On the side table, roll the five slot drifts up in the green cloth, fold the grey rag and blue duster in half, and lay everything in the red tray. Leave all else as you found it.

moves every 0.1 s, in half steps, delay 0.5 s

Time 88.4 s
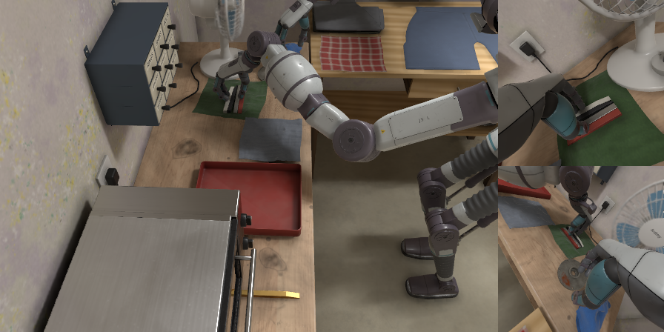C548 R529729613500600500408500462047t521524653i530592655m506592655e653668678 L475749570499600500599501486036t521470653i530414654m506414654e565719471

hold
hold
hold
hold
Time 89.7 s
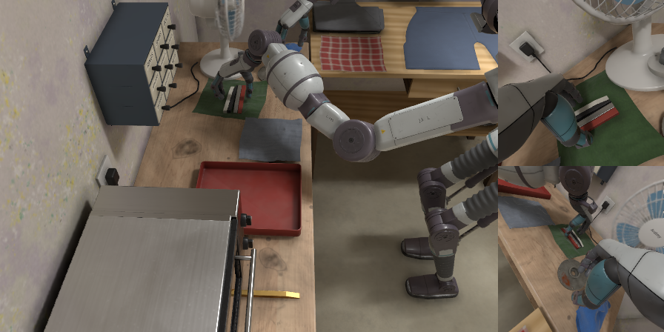C548 R529729613500600500408500462047t521524653i530592655m506592655e653668678 L476748570500600500599500486077t521490653i530394654m506394654e565719472

L502508501
L500506500
L500504500
hold
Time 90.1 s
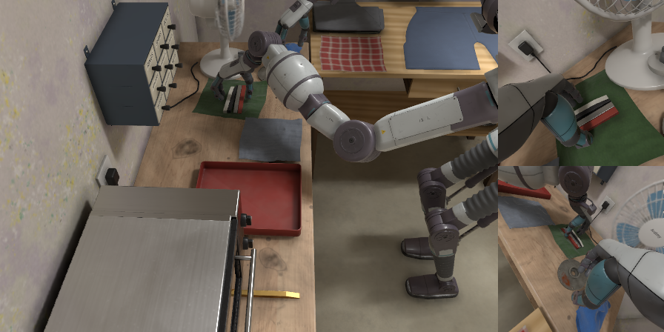C548 R529729613500600500408500462047t521524653i530592655m506592655e653668678 L476750570500600500599500486077t521490653i530394654m506394654e566720472

hold
hold
Lt501495500i500504500m500503500
Lt501491500i500507500m500507500
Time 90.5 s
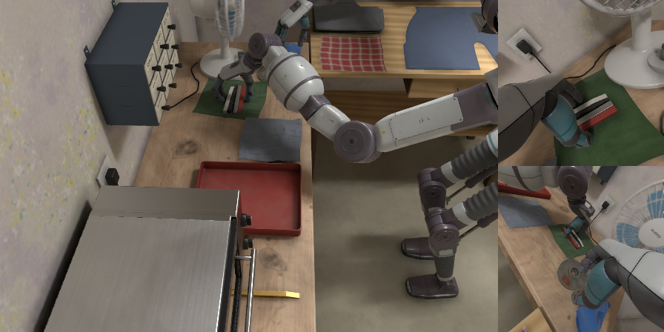C548 R529729613500600500408500462047t521524653i530592655m506592655e653668678 L476751570500600500599500486077t521490653i530394654m506394654e566721472

Lt500489500i500510500m500510500
Lt500489500i500511500m500511500
Lt500490500i500511500m500511500
Lt500496500i500502500m500502500
Lt500499500i500501500m500499500
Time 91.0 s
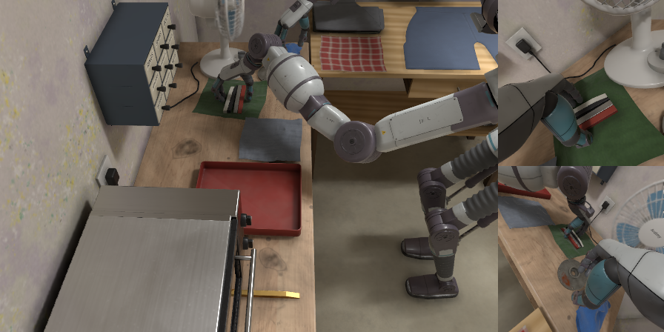C548 R529729613500600500408500462047t521524653i530592655m506592655e653668678 L476752570500600500599500486069t521486653i530397654m506397655e566721472

Lt500495499i500503499m500500499
Lt500497499i500503499
Lt500495499i500505499m500504499
Lm500503500
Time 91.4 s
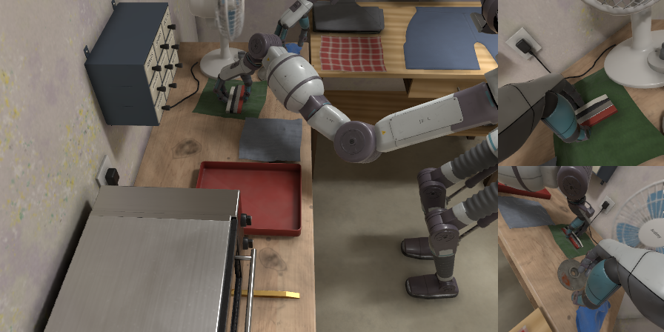C548 R529729613500600500408500462047t521524653i530592655m506592655e653668678 L476751570500600500599500486050t521477654i530408655m506408655e566721472

Li500504500
hold
hold
Lt501494500i500504500
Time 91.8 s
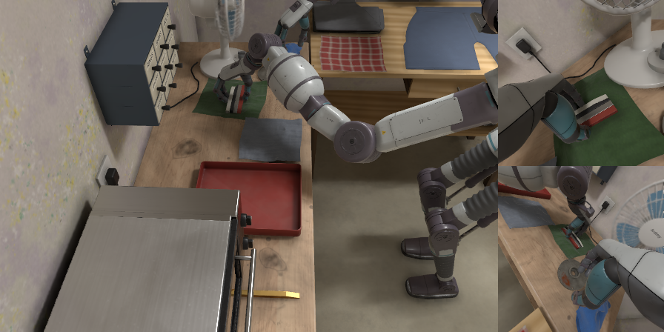C548 R529729613500600500408500462047t521524653i530592655m506592655e653668678 L476752570500600500599500486049t521477653i530408654m506407654e566721472

hold
Lm500502500
hold
hold
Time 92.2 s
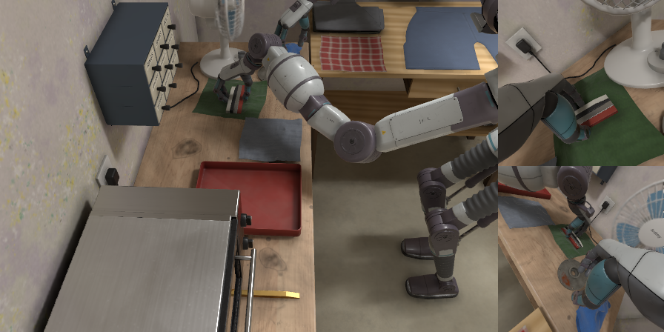C548 R529729613500600500408500462047t521524653i530592655m506592655e653668678 L476751570500600500599500486048t521477653i530408654m506408654e566721472

hold
Lt500494499
hold
hold
hold
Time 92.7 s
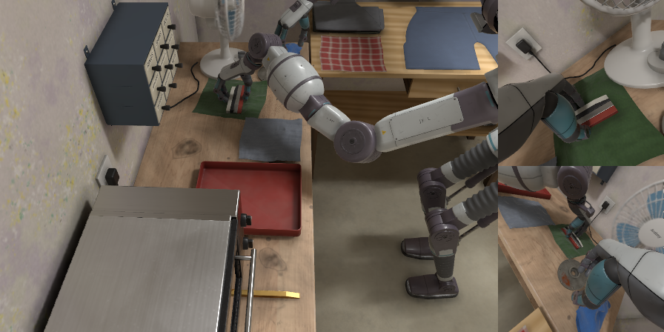C548 R529729613500600500408500462047t521524653i530592655m506592655e653668678 L476751570500600500599500486048t521476654i530409655m506408655e566721472

hold
hold
Lt501494499
hold
hold
hold
hold
Lm500502499
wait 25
Lt500495499i499504499
hold
hold
Lm500501500
Lt500494500
hold
hold
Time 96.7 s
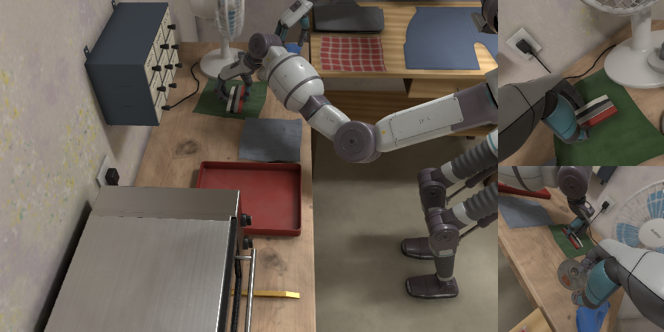C548 R529729613500600500408500462047t521524653i530592655m506592655e653668678 L476751570500600500599500486048t521477653i529409654m506409654e566721472

hold
Lt500497500i500502500
Lt500499500i500501500m500501500
Lt500501500i500499500m500499500
hold
Lt500501500i500499500m500498500
Lt500501500i500498500m500498500
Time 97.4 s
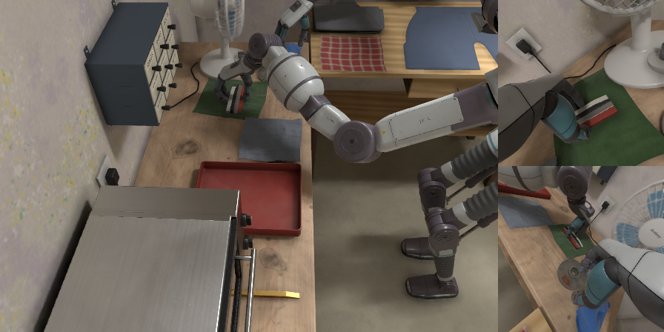C548 R529729613500600500408500462047t521524653i530592655m506592655e653668678 L476751570500600500599500486049t521477654i529409655m506408654e566721472

Lt500505500i500495500m500496500
Lt501507500i500493500m500494500
hold
Lt500502500
L500498500t500499500
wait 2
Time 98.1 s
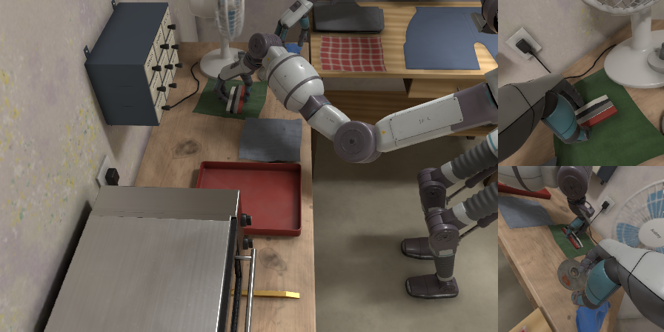C548 R529729613500600500408500462047t521524653i530592655m506592655e653668678 L476752570500600500599500486056t521481653i529405655m506405654e566721472

hold
hold
hold
L501486498
